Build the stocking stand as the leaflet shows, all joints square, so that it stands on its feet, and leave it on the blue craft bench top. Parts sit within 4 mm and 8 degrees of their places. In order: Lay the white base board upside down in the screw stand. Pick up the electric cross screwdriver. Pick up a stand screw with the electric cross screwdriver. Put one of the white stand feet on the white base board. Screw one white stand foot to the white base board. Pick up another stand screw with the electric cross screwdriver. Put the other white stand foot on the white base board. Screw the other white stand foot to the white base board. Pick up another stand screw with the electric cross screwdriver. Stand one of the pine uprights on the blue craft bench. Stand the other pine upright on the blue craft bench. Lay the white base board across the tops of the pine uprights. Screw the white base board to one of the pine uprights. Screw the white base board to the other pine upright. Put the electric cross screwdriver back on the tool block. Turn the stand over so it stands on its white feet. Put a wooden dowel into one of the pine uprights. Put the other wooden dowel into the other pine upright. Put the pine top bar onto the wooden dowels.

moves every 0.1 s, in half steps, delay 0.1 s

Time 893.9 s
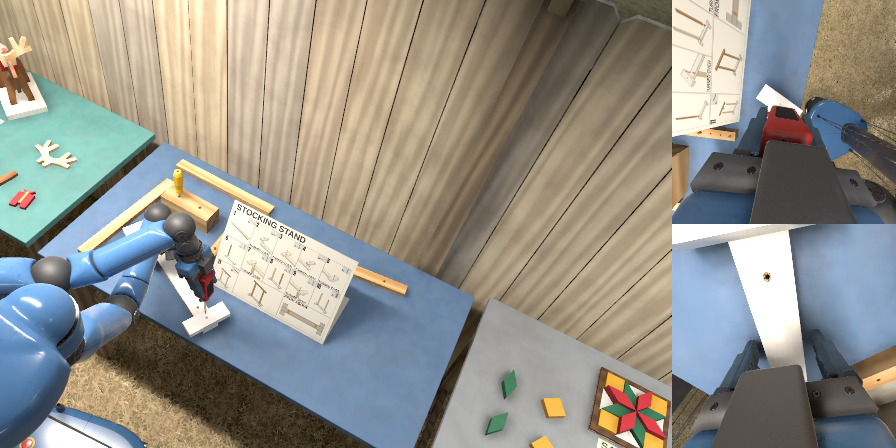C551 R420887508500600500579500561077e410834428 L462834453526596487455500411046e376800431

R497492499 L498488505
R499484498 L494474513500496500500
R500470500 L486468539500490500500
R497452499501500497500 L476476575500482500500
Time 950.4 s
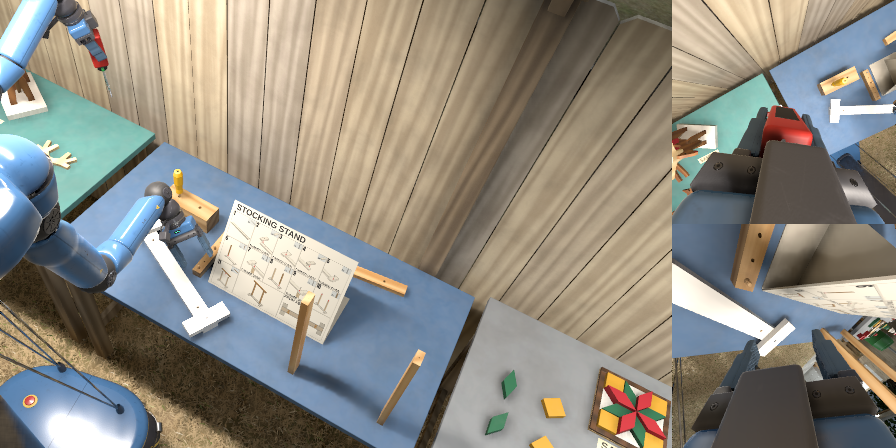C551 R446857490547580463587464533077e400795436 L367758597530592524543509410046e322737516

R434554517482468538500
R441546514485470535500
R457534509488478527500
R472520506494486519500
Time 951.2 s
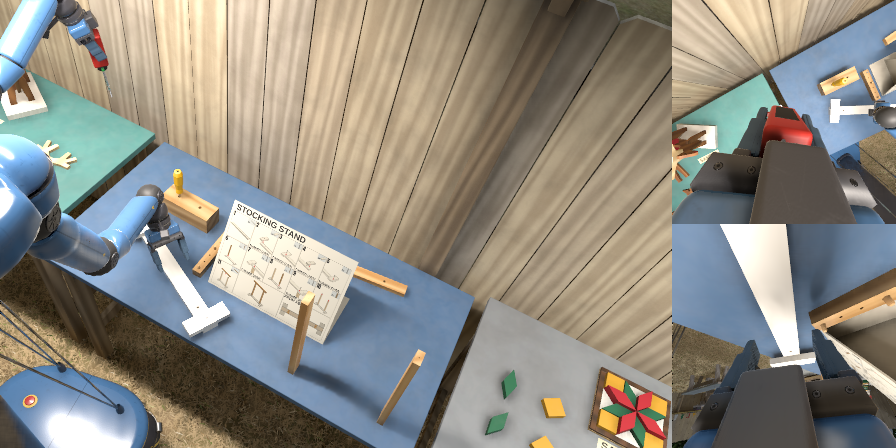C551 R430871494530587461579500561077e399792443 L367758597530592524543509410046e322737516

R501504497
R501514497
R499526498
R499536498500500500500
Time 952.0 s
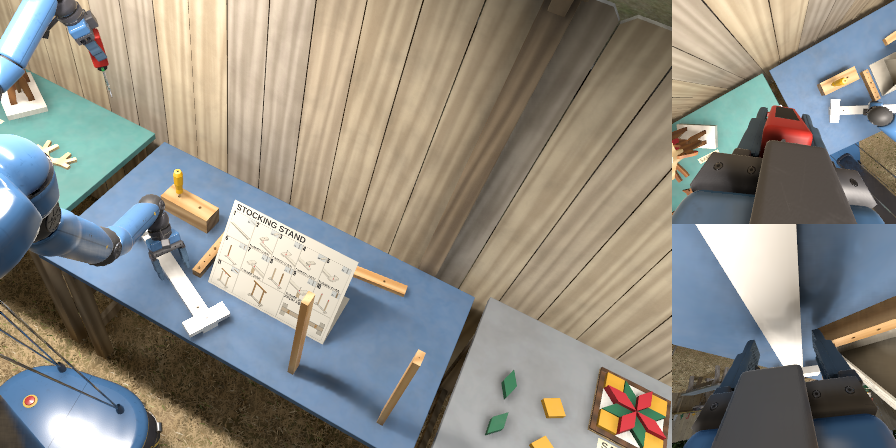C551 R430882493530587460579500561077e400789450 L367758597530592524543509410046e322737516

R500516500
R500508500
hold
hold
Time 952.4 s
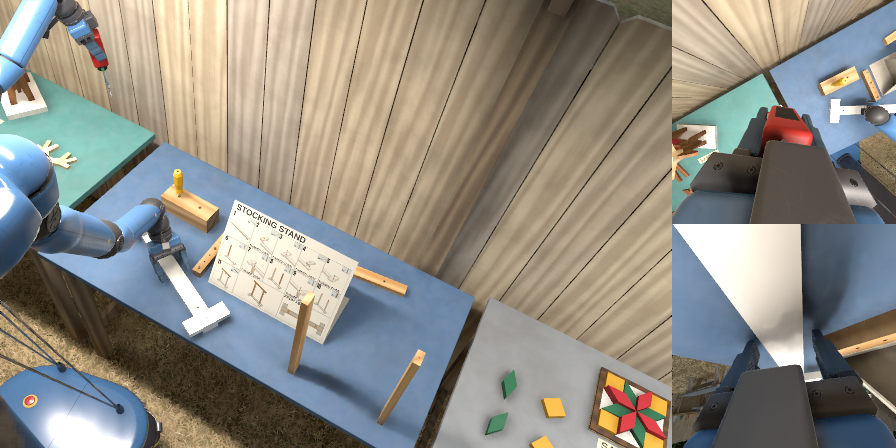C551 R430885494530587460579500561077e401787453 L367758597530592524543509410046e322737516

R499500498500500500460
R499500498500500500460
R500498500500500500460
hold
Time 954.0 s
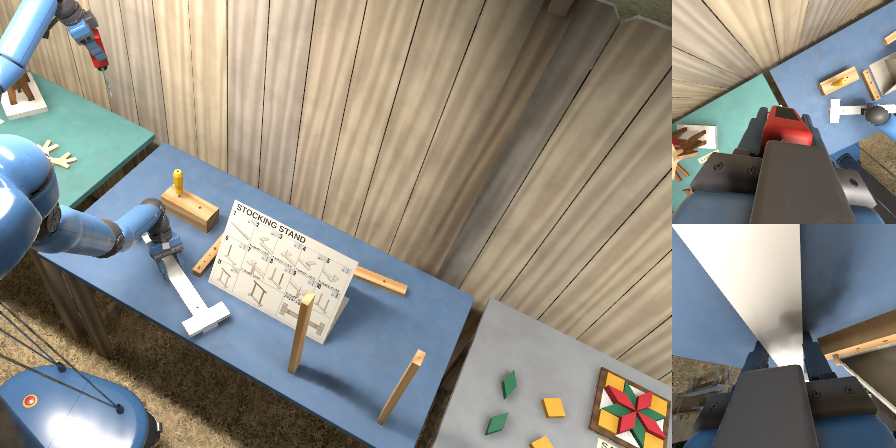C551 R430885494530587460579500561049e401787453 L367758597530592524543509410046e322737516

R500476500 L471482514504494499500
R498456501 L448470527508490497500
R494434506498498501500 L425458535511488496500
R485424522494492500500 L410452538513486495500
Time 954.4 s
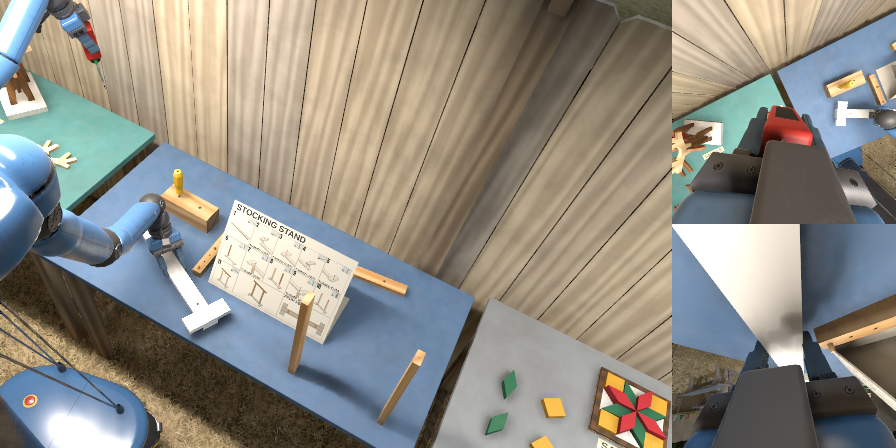C551 R430876494530587460579501561049e400791446 L357753603530590530549513414046e316736518

R473424543489486500500 L403450538513484495500
R461422563487482500500 L401450537513484495500
R453422576489480498500 L399450533514484497500
R449422577490478497500 L398450530515482499500
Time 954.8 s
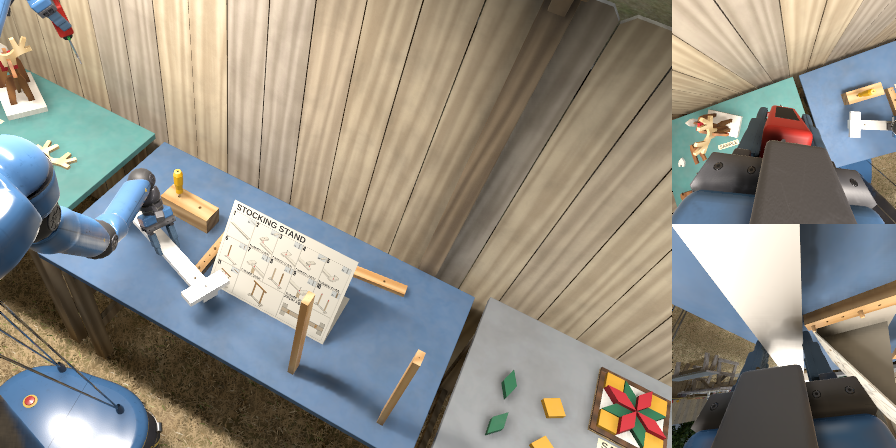C551 R422860507537583457570506571049e396785457 L335742612529586543559520422046e305736521

R446420574495478498500 L398448523514482497500
R443418573499478496500 L397446515514484497500
R441418572500478494500 L397448509515484499500
R440420570502478495500 L400450506515484499500
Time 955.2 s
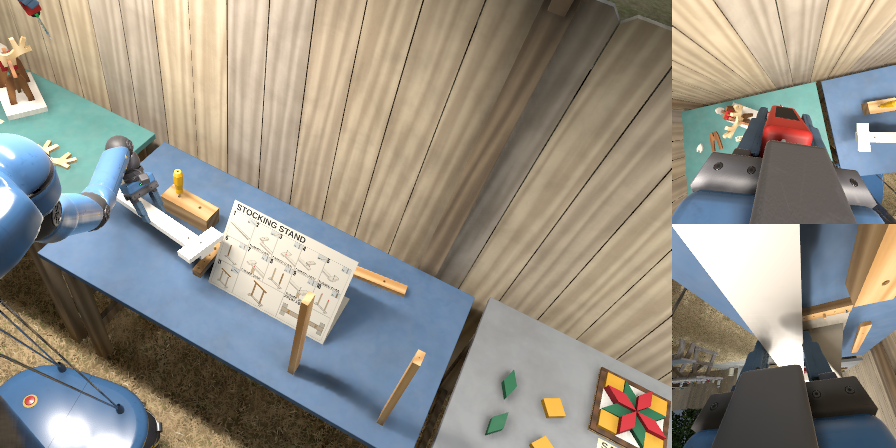C551 R410842524547580462557506582049e388776469 L313731616523580555569526433046e295735523

R438422571507478495500 L410456504513486500500
R438422571509476495500 L435466502511490500500
R438420571511476496500 L460478499506492500500
R437420569512474498500 L482488496
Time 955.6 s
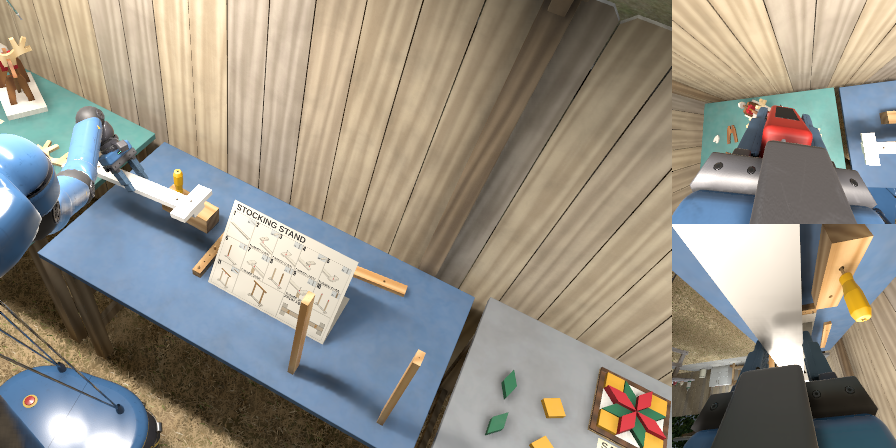C551 R396825540556580476541499591049e379767476 L297725617519576563575531441046e287735523

R437418569512472498500
R437416567513470500500
R435414563511470502500
R435412561508468504500
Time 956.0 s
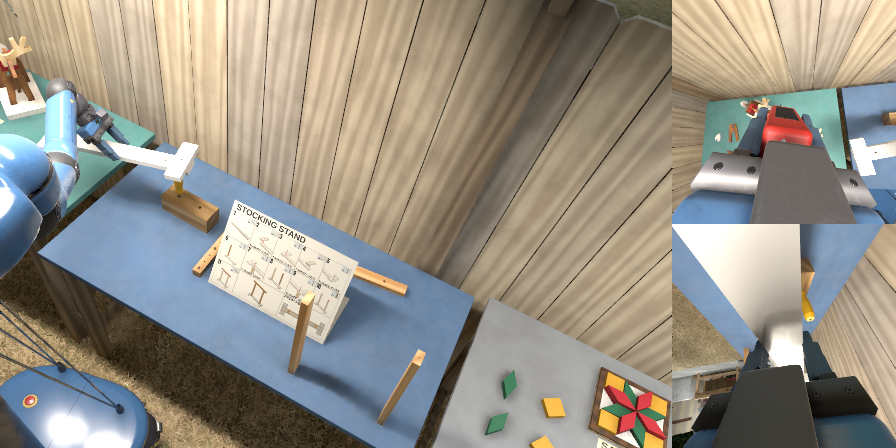C551 R381808555559581497518491598049e370758481 L297724617518576563575531441046e287735523

R436408559505464502500
R438406554501462504500
R439404549498458507500
R444402541493456509500
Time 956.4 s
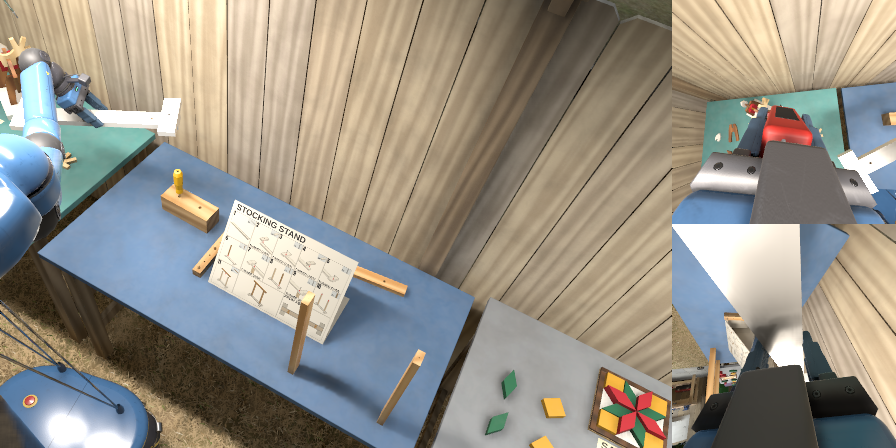C551 R367788568554583515488490599049e364748485 L297724617518576563575531441046e287735523

R451406534490458508500
R465428521491468505500
R480456509494480502500
R491478503498490501500
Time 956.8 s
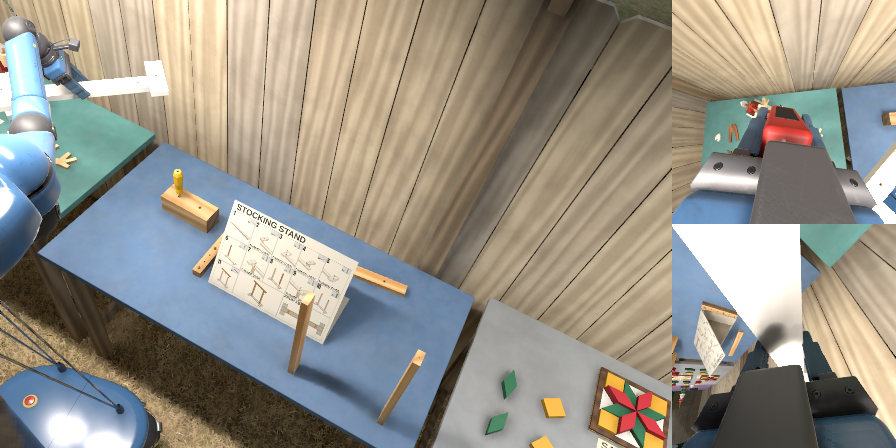C551 R359773574545587522463495593049e361738488 L297724617518576563575531441046e287735523

R497490499
hold
hold
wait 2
R500496494 L501494496
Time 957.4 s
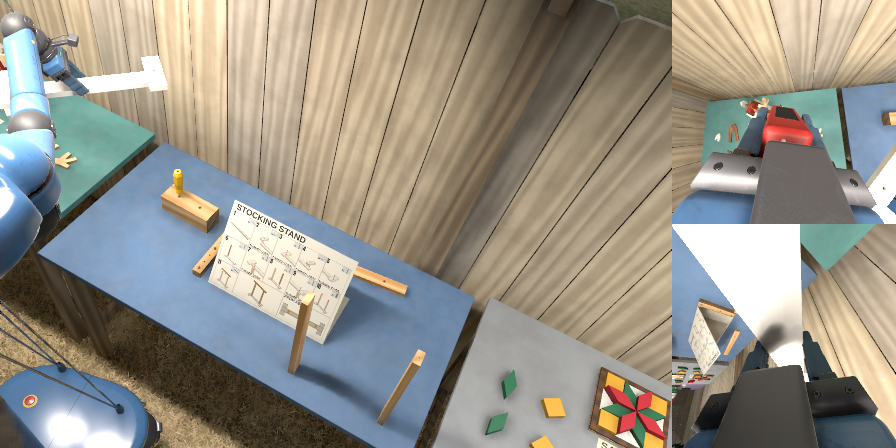C551 R359772574544587522462495592049e361738488 L297724617518576563575531441046e287735523

L500494494
hold
hold
hold
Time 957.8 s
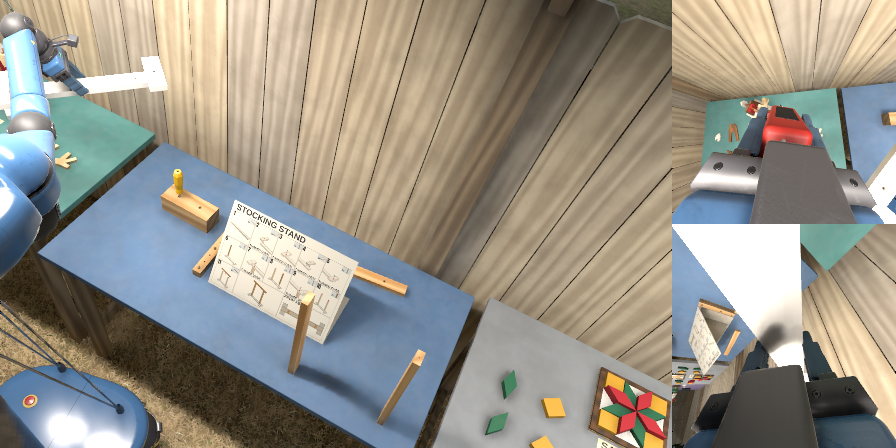C551 R359772574544587522462495592049e361738488 L297724617518576563575531441046e287735523

B500499499
B499494493
B498486485
R506494494500500500500 B497478477
B497471469
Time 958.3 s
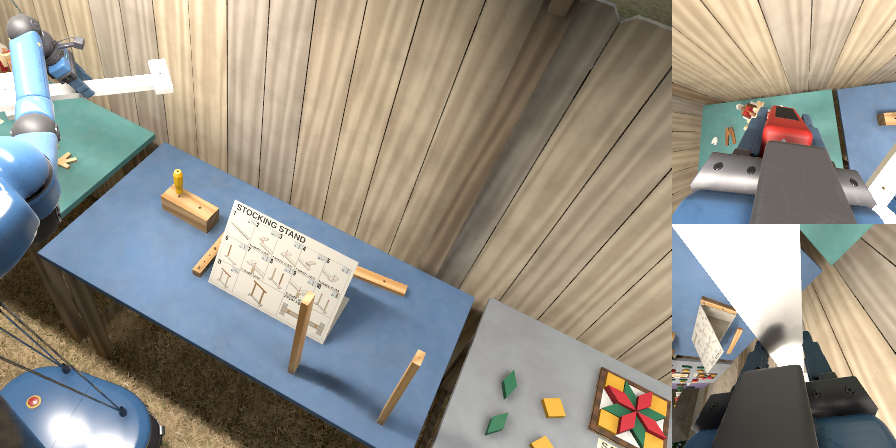C551 R369772571546586520466496594049e370738485 L308725617522576562572530438046e297735522

B495464462
L516490491 B494457455
B493451449
L502492490503500501500 B492447444
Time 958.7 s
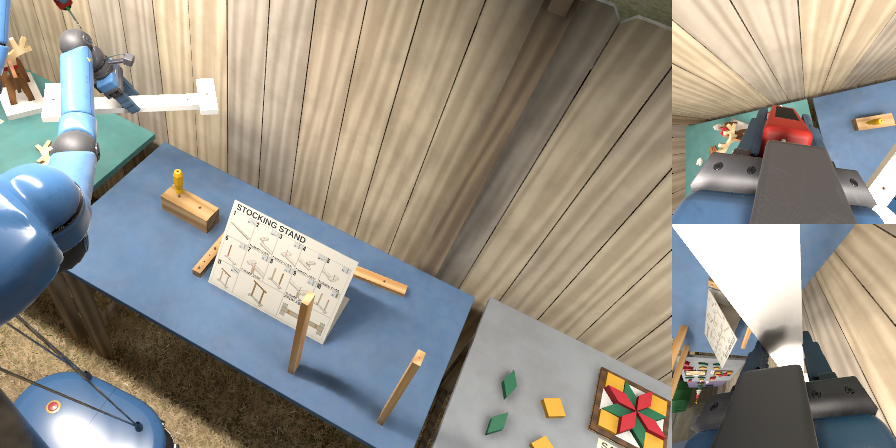C551 R410772557548587514479496598049e398738472 L357724611529576558563530429046e331735519

B491444439
B490441435
B490438433
B489435431
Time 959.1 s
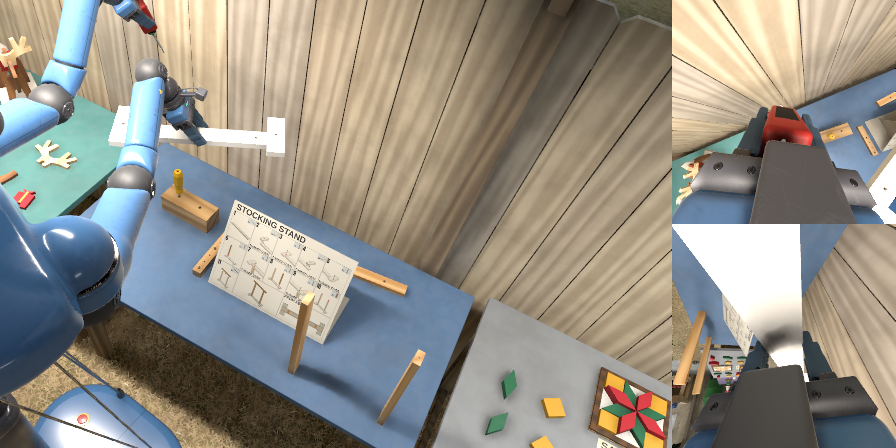C551 R463772528550587504499496600049e434738446 L421724591540575552548531418046e377736506

B489434429
B489434429
B489436431
B490438433
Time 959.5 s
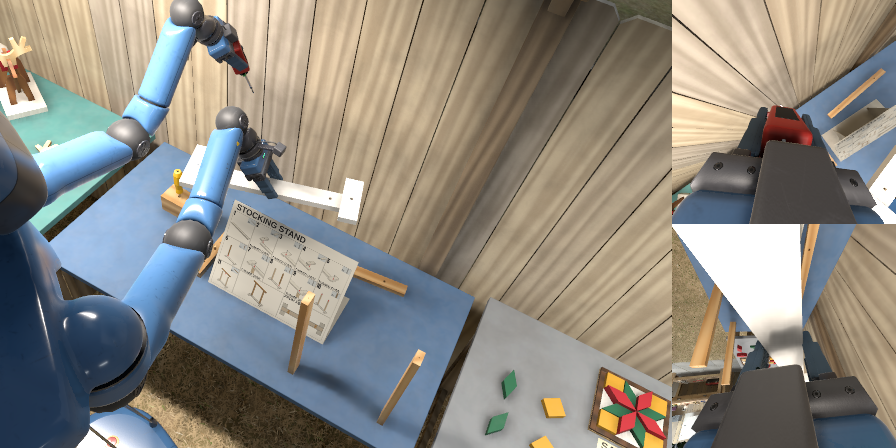C551 R514772483549587493520496598049e467738411 L487724554550576542529531410046e425736481

B490440435
B491444439
B492448444
B493453449
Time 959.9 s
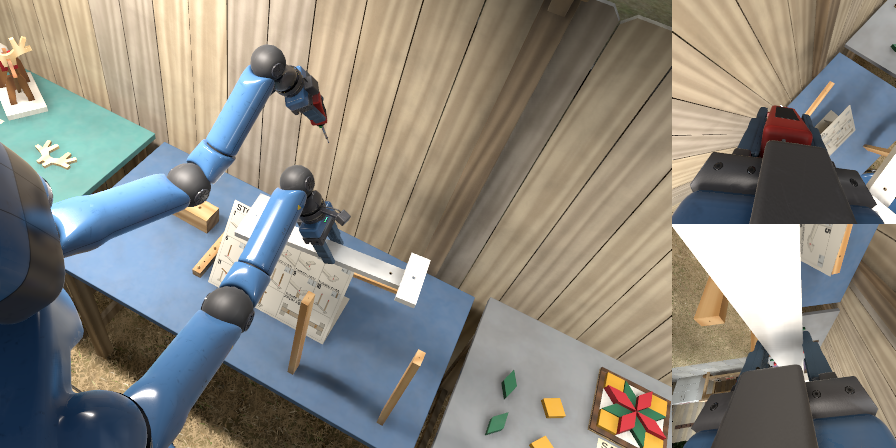C551 R549772436547587484538496592049e489738374 L535724511557575532511531406046e461736451

L493496501 B494459456
B496465462
B497472470
B498479477
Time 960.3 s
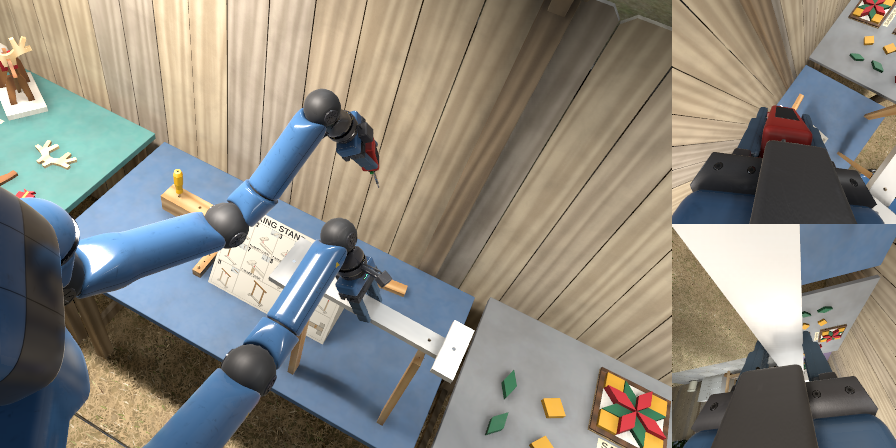C551 R566772403545587479549495587049e500738349 L562724479561575525500532405046e481736429

B498487485
B499494493
hold
R494496506
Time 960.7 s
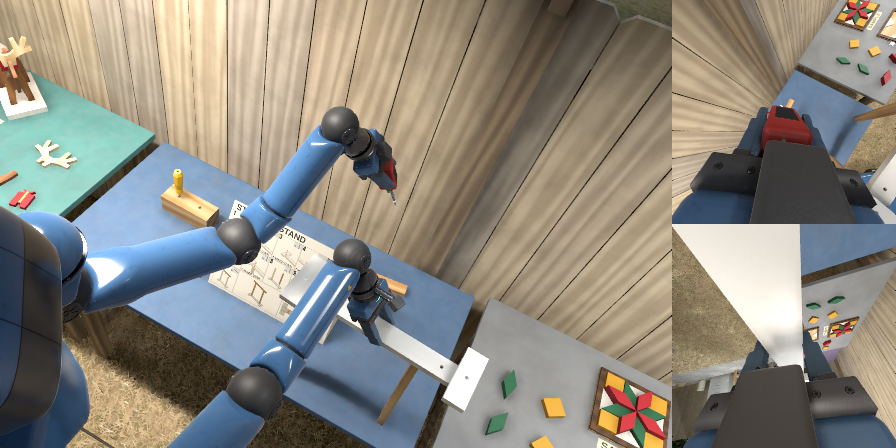C551 R569772396544587478552496586049e502738343 L567724471562575523497532405046e485736424

hold
hold
hold
hold
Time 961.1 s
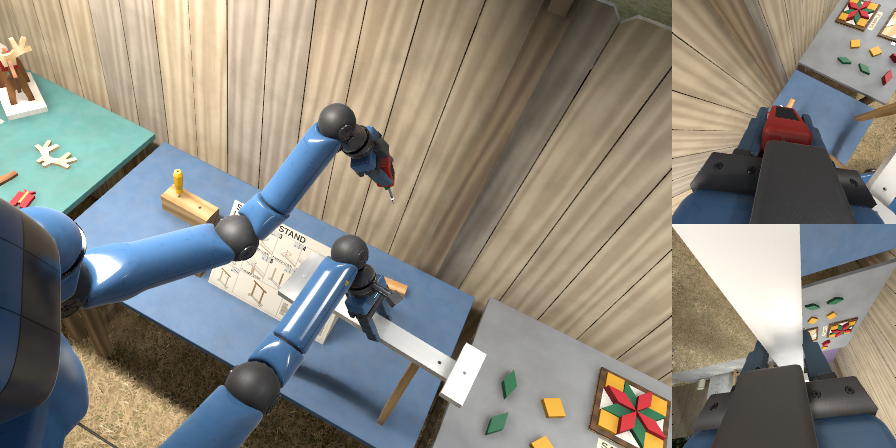C551 R569772397545587477551496586049e501738344 L566724473562575523497531405046e485736424

hold
hold
hold
L497500501494500505500
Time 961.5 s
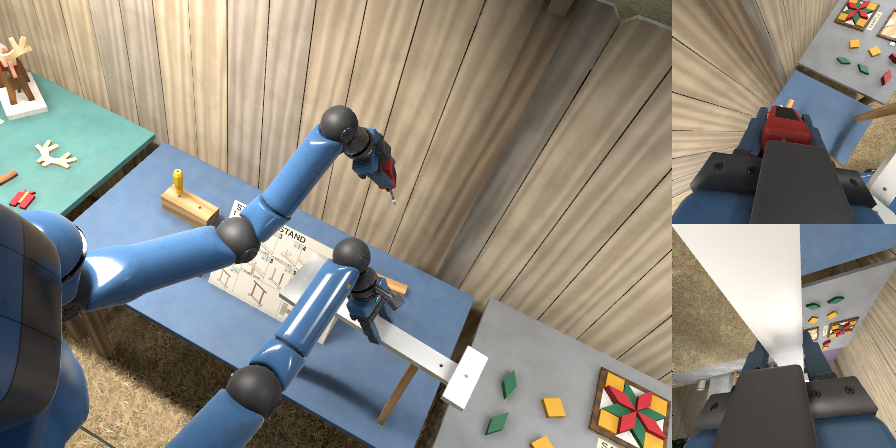C551 R569772397544587478552496586049e502738343 L567724472562575523497531405046e485736424

L497500501489498509500
L483494507485490514500
L463494518483482516500
L450504539497484501500
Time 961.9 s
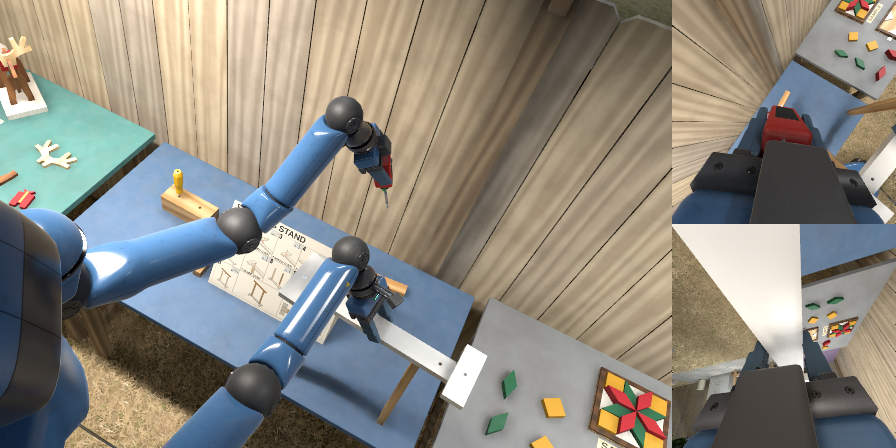C551 R569772397544587477552496586049e502738344 L563724475552583518502520402046e486728426

L448518559515492486500
L463524553518498483500
L483518535512502489500
L495508515506502495500
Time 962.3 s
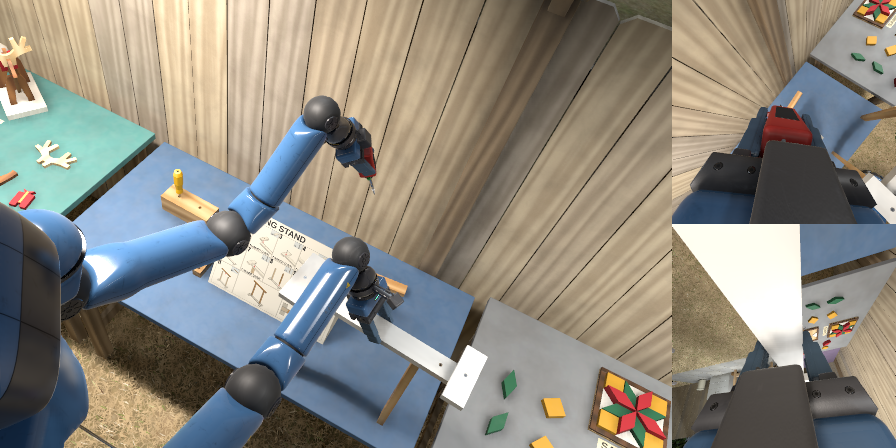C551 R569772397545587477552496586049e502738344 L556729486559576528507529405046e479739429

hold
hold
L498494493502500501500
hold
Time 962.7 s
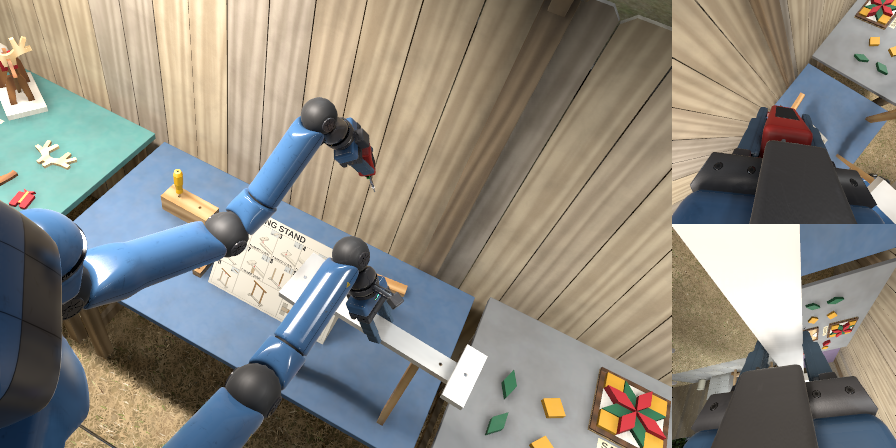C551 R569772397544587477552496586049e502738344 L557730486559575528507530405046e479740429

hold
B501499500
B505496501
B511490503
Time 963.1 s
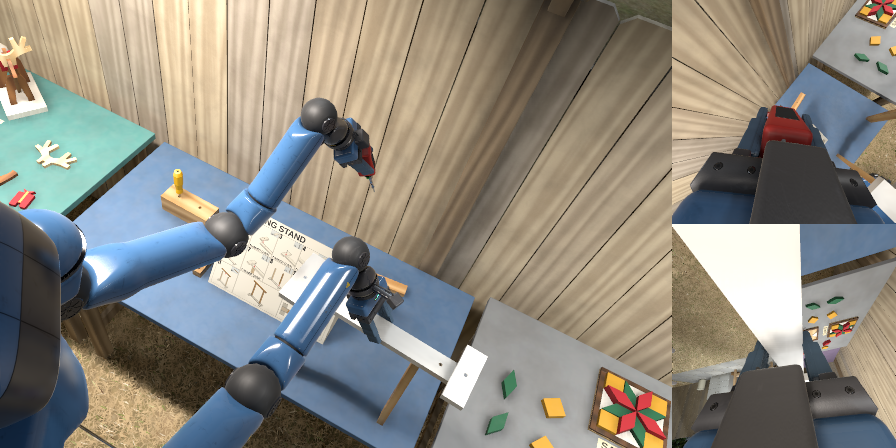C551 R569772397545587477551496586049e502738343 L556730486560575528507530405046e479740429

B516485506
L509496492 B519482506
B518483505
B513488504
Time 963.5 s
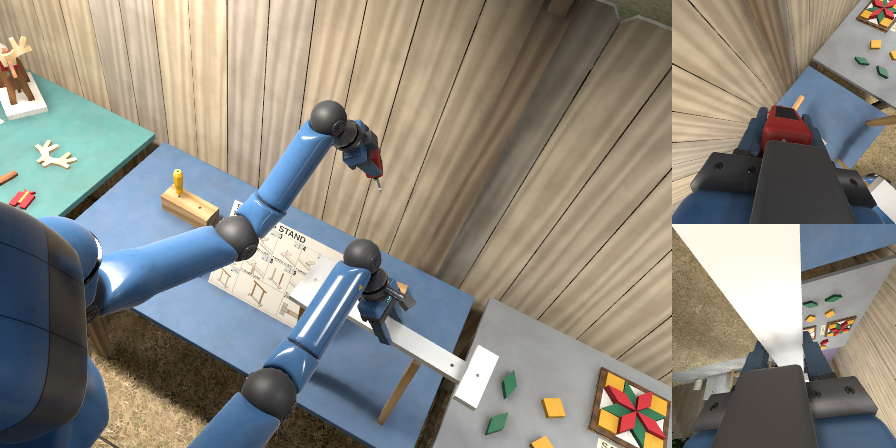C551 R579772395545587478550496586049e512738341 L564730484559575529508530405046e487740426

B506495502
hold
hold
hold
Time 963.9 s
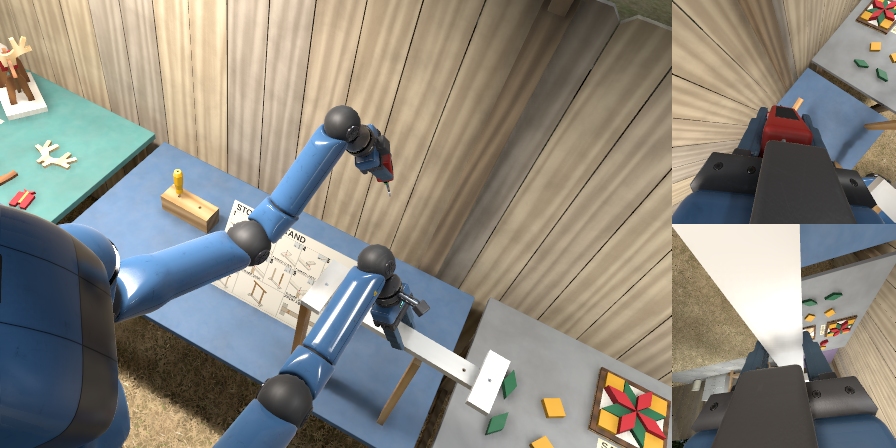C551 R580772395545587478550496587049e514738341 L566730484559575530509530405046e489740426

hold
hold
hold
hold
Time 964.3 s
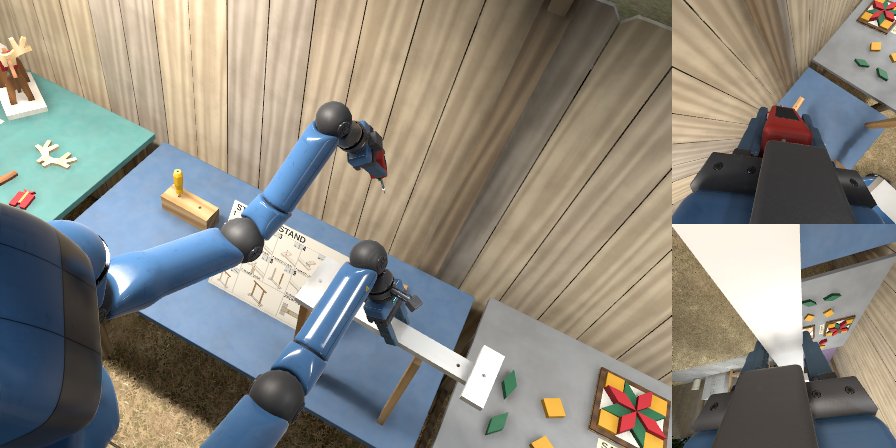C551 R580772395545587478550496587049e513738341 L565730484559575530509530405046e488740426

hold
hold
L489494501
hold
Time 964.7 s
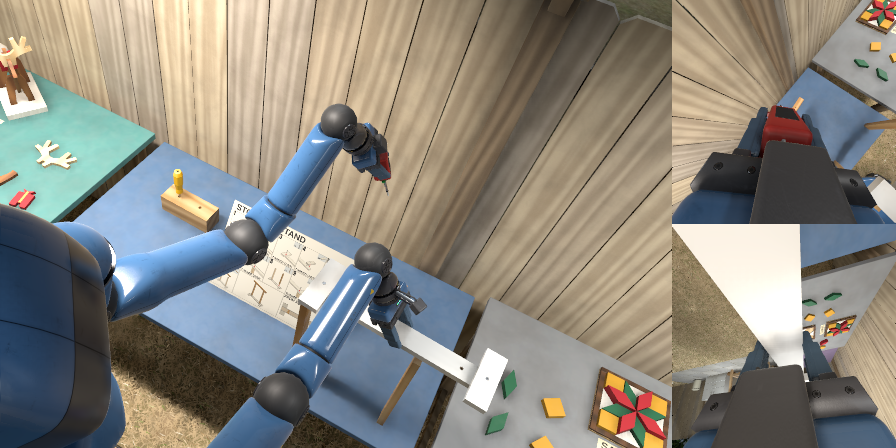C551 R580772395545587478550496587049e513738341 L565730484559575530509530405046e489740426

hold
R493498502
R480500510500498500500
R451500526497496501500
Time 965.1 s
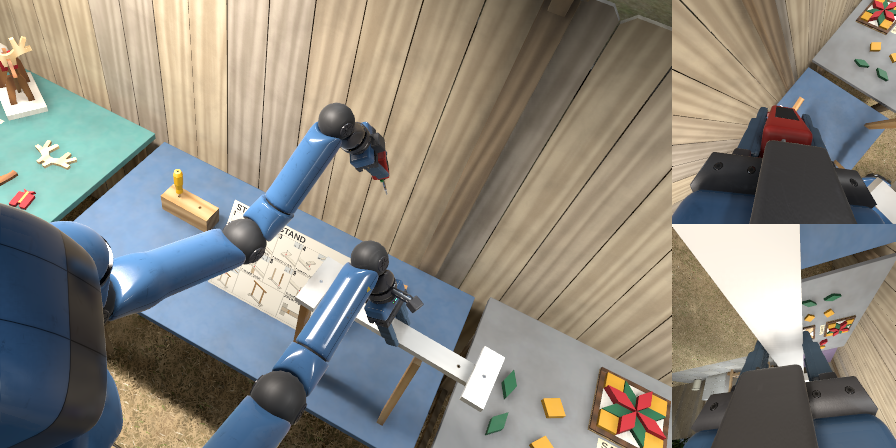C551 R578772397545587479549496587049e512738341 L565730484559575530509530405046e489740426

R423502540496494501500
R418506542496494501500
R432512534496494501500
R458518520
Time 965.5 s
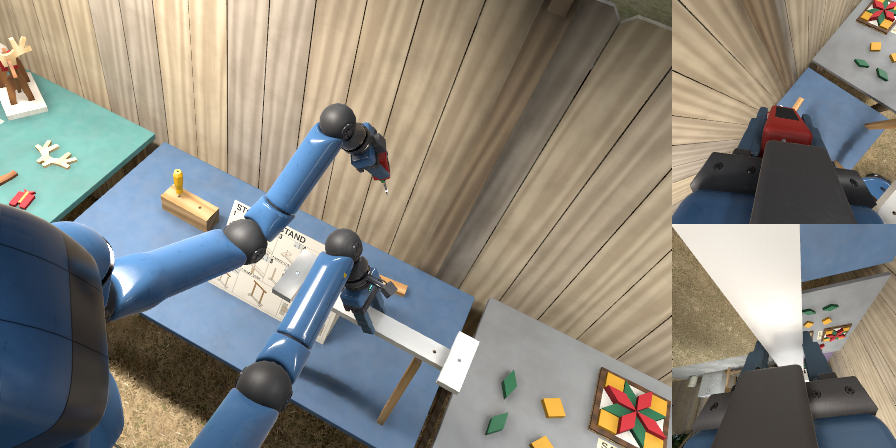C551 R563775405545586477546499589049e504737346 L565730485559575530509530405046e489740426

R484526505
R501526496
R503516497
R499504497
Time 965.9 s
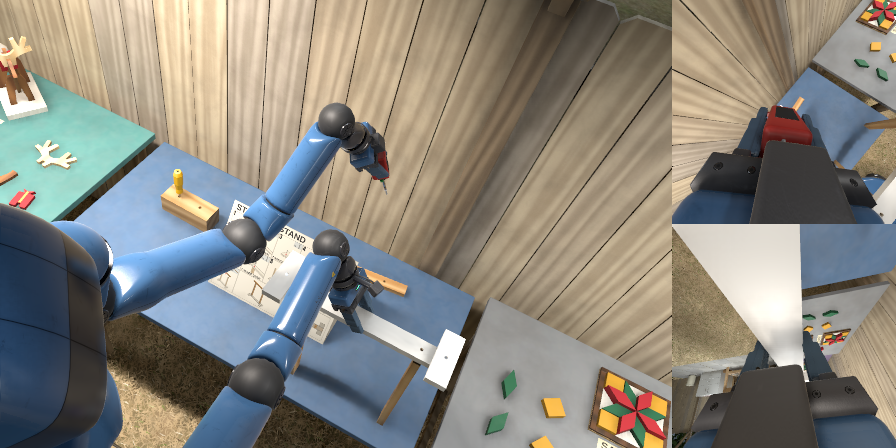C551 R561781406545586477545500589049e503738346 L565730484559575530509530405046e489740426

hold
hold
hold
hold
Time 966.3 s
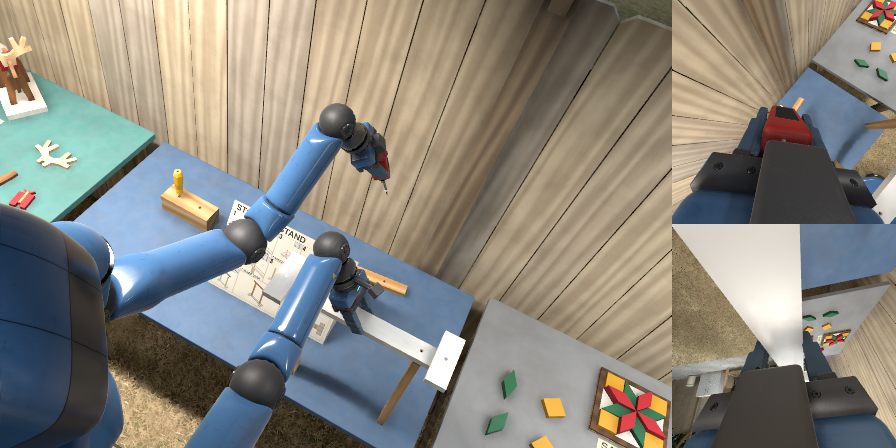C551 R561781406545586478545500589049e503738346 L565730485559575530509530405046e489740426

hold
L499496496
hold
R499496497
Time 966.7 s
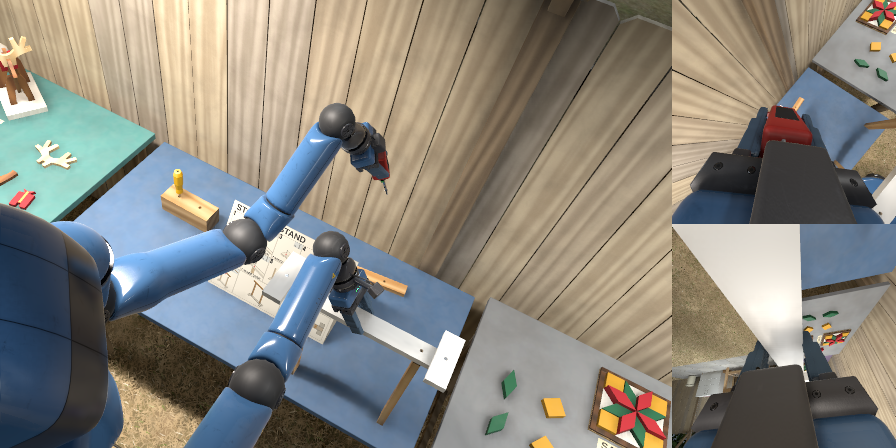C551 R561781406545586478545500589049e503738346 L565730484559575530509530405046e489740426

R501496496
hold
hold
hold
R499498497
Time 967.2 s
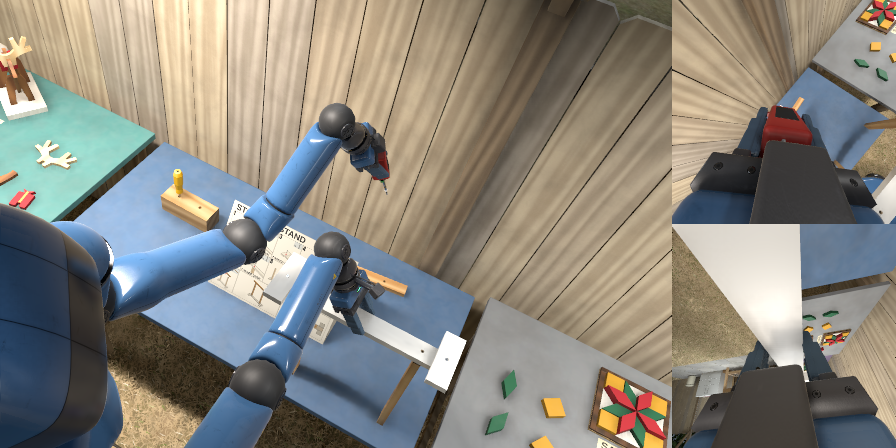C551 R561781406545586478545500589049e503738346 L565730484559575530509530405046e489740426

R499500496
R501502496
R501504496
R499506496499500502500
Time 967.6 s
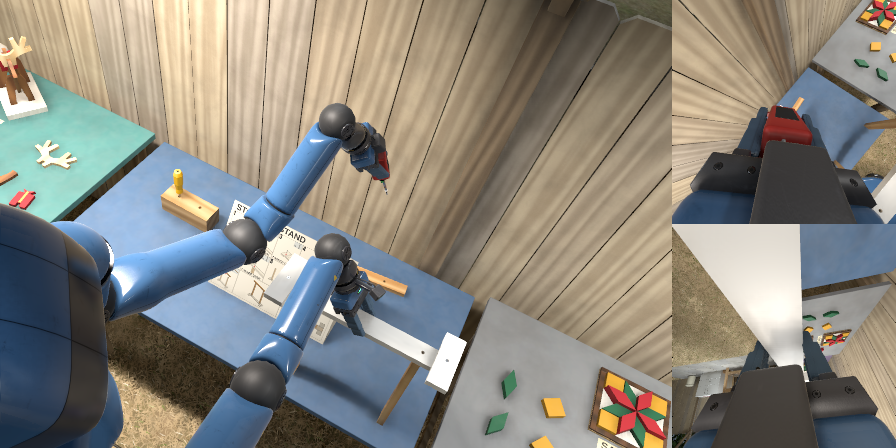C551 R562782405545586478545500589049e504739345 L565730484559575530509530405046e489740426

R499506497
R499502497
R496500499
R496498499
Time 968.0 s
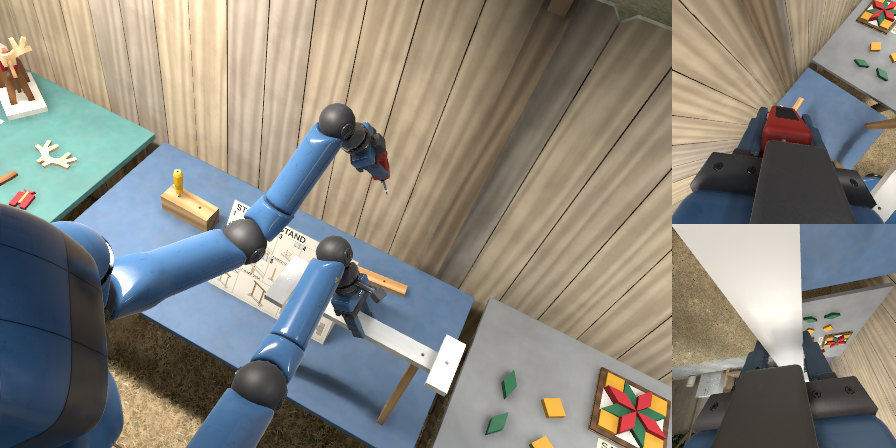C551 R562784405544587477545500589049e504739345 L565730484559575530509530405046e489740426

hold
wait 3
R499498497500500500522
hold
hold
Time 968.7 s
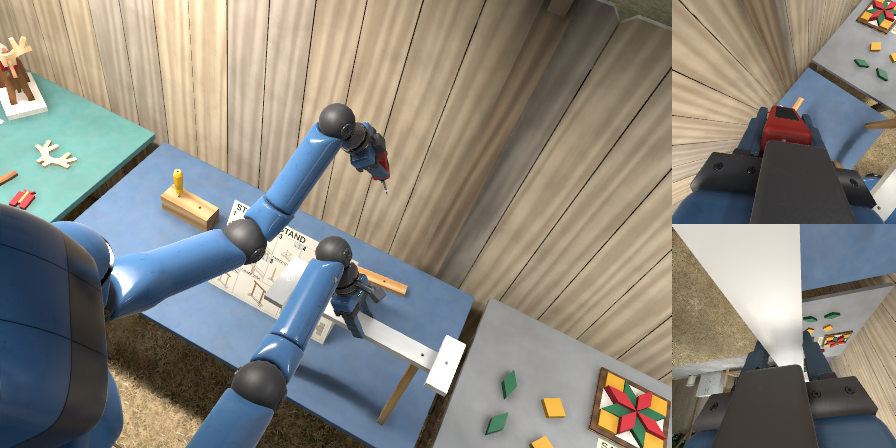C551 R562784405544587477545500589054e504739345 L565730484559575530509530405046e489740426

hold
hold
hold
hold
R499490497
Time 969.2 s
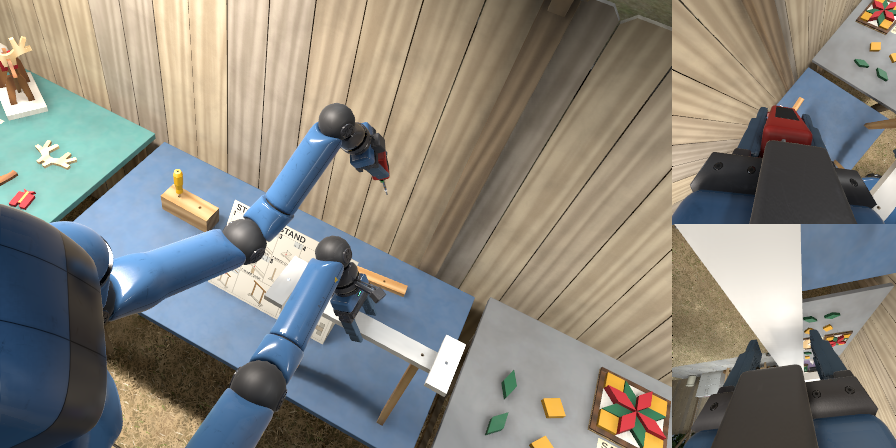C551 R562784405544587477545500589071e504738345 L565730484559575530509530405046e489740426

R499476497
R499456497
R504442495501502498500
R520436485503502497500
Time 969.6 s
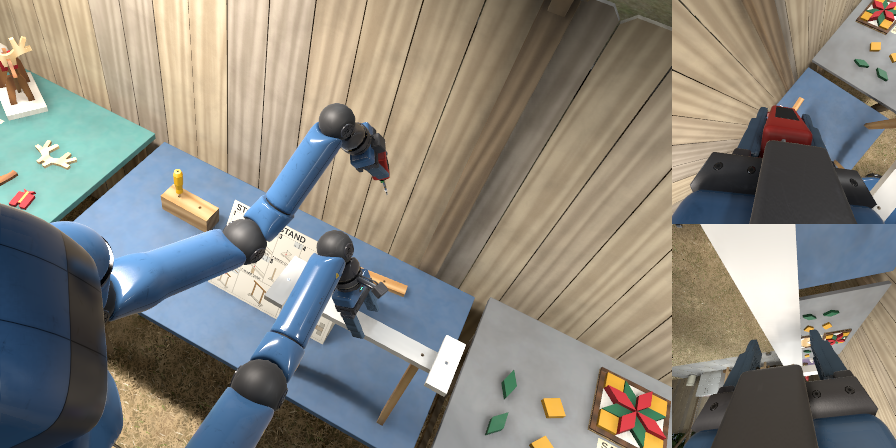C551 R563775405545587477546500589071e504737346 L565730484559575530509530405046e489740426

R539438473506502496500
R559448454509504492500
R578456437512508489500
R582466424516512489500
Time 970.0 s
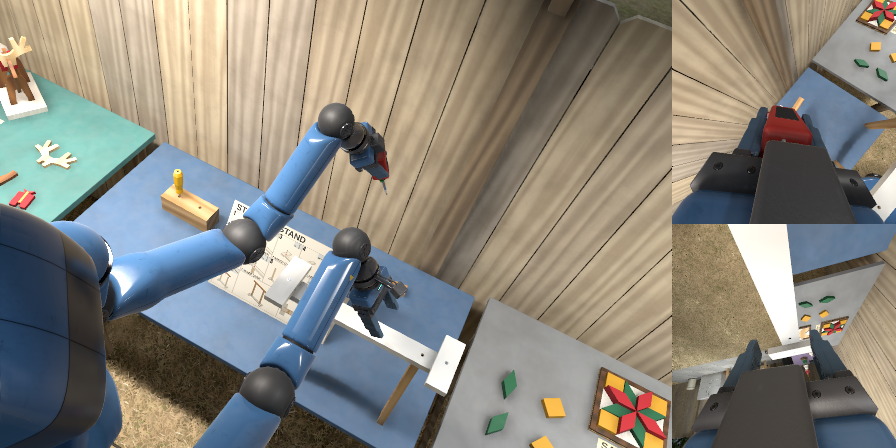C551 R575764396549585482548491587071e510742341 L565730484559575530509530405046e489740426

R580472419521516488500
R577480414526518485500
R573488413531520483500
R570496410535524482500
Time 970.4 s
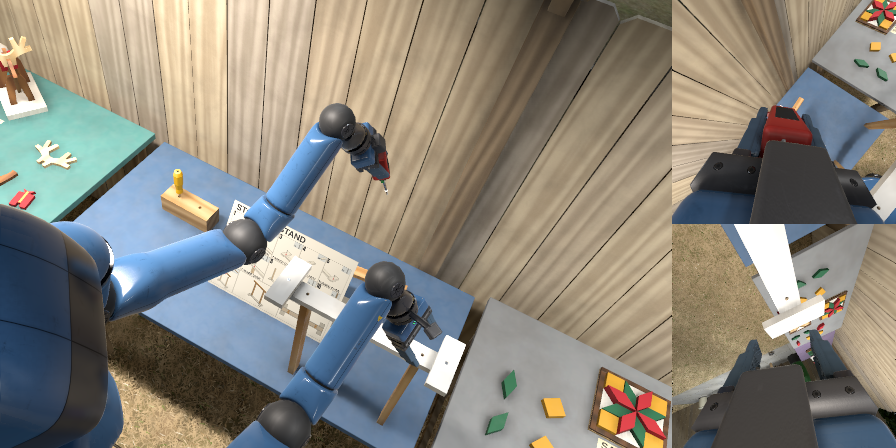C551 R593759377556583492557469576071e518754329 L565730484559575530509530405046e489740426

R567504413541526484500
R562514422545526485500
R554520432548526489500
R544528443549524491500
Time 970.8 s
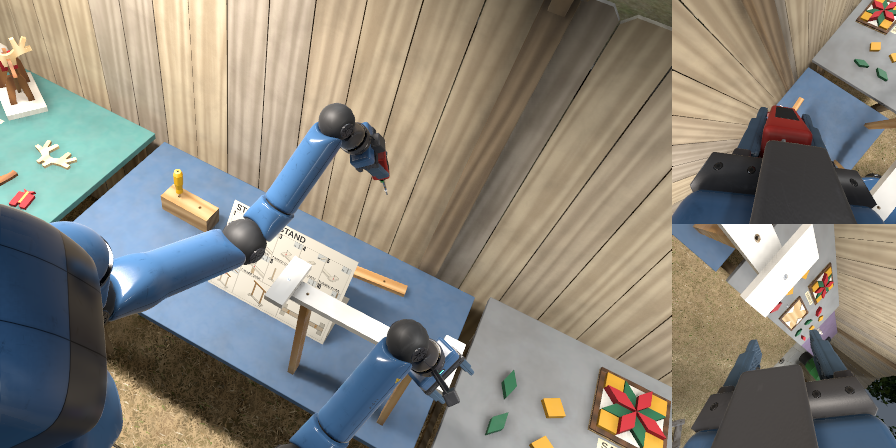C551 R606762360564577507565441548071e522766314 L565730484559575530509530405046e489740426

R537534458550522496500
R531542470552520501500
R523546480553518505500
R516554491554516509500
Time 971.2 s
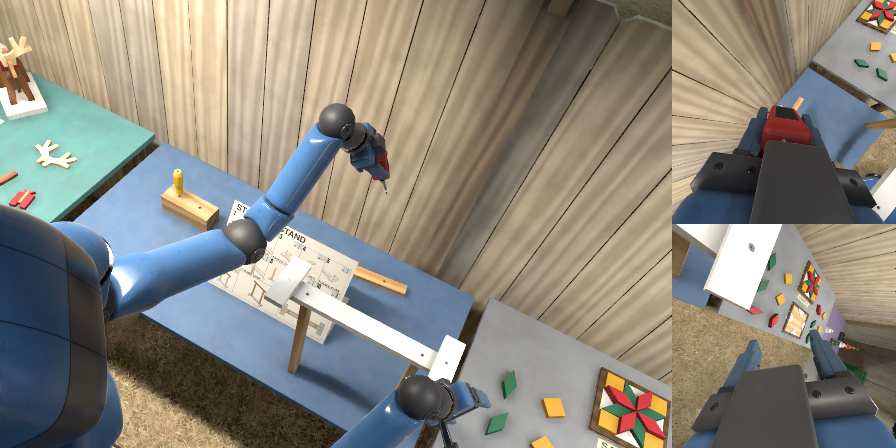C551 R614771353566570526570430511071e520776301 L565730484559575530509530405046e489740426

R512560502552514513500
R508568509551512519500
R501576515549510523500
R496586520548508527500
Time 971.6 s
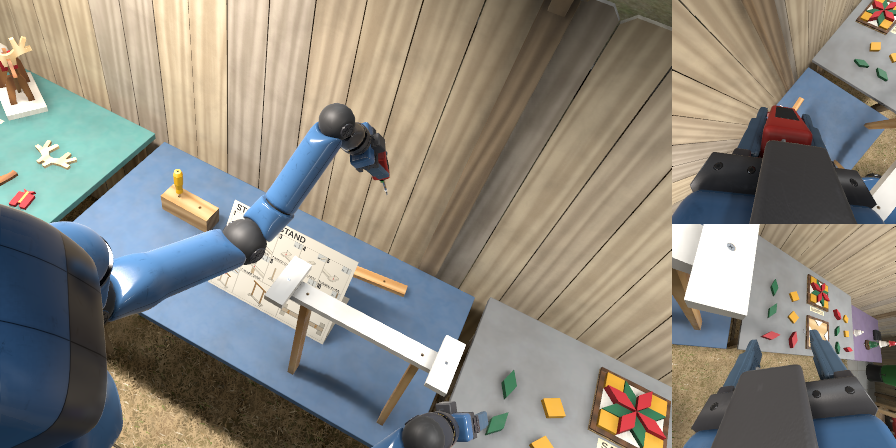C551 R616787355561565546579443477071e516782293 L565730484559575530509530405046e489740426

R492592523547508530500
R487596525540506532500
R484592524532504530500
R484568518523502520500
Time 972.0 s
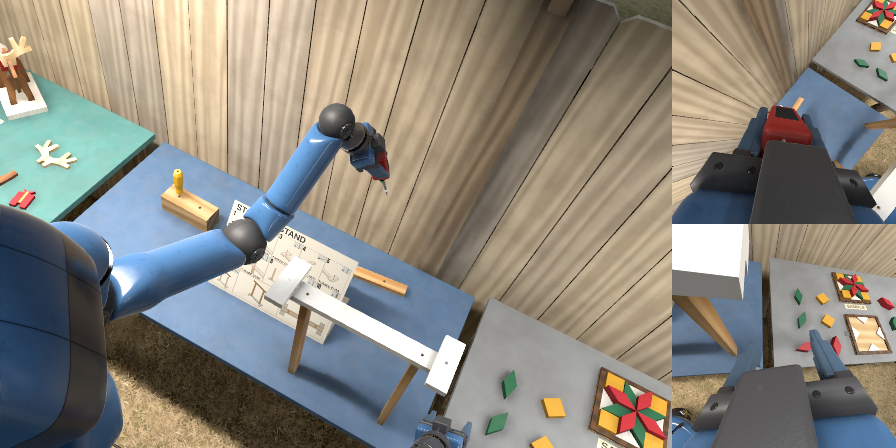C551 R614807360549561563587472459071e514785289 L565730484559575530509530405046e489740426

R488542511513502513500
R492518504
hold
hold
